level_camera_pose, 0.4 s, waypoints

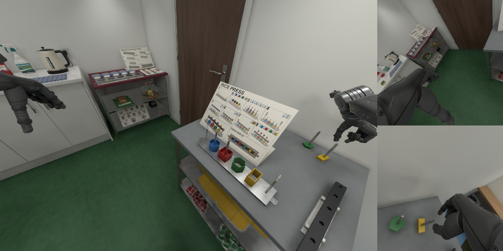R 691 391 400, 0 100 0, 97 0 -24, 13, tips 15 27 124, 15 67 125, 6 43 74, -10 40 66, -22 39 59. L -410 205 302, 0 100 0, 10 0 -100, 96, tips 15 12 123, 21 -106 124, 4 -106 125, -13 -107 122, -28 -104 102. Base. Head -6 33. Camera 529, 1 62 78, 100 -1 0
R673598350500600500597500476013t500500500i500500500m500500500r500500500l500500500 L398551325500600500510500400096t500500500i500500500m500500500r500500500l500500500 B500500500 E500500

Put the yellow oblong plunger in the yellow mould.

R673608351500600500597500476013m500500499
